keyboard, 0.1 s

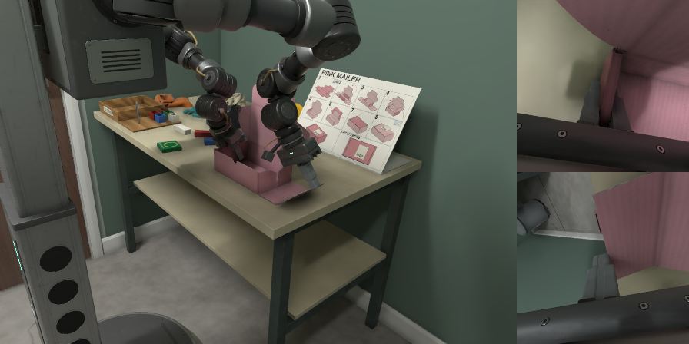R 165 456 917, 49 85 -17, -58 47 66, 0. L -50 492 1185, 38 86 34, 66 0 -75, 9. Base. Camera 521, 1 42 91, 100 -3 0

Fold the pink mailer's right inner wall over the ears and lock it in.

R> d8 f1 s8 i5 j4 L> x2
